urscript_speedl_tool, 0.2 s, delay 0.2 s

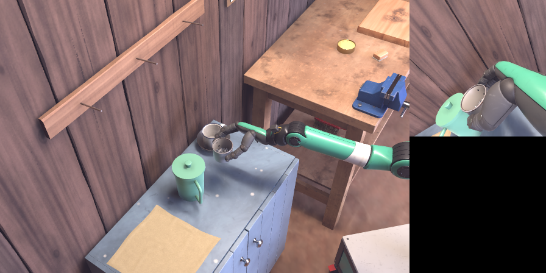R 14 1237 1095, -80 45 -39, -45 -2 89, 65, tips 21 15 153, 30 100 154, 6 101 154. Camera 1414, -3 73 68, 100 4 0

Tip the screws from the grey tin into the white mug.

speedl(in_tool([-0.031, 0.149, -0.064, 0.00, -0.55, -0.26]), a=5)
rq_move(148)
set_thumb([0.000, 0.000, 0.000])
set_index([0.000, 0.000, 0.000])
set_middle([0.000, 0.000, 0.000])
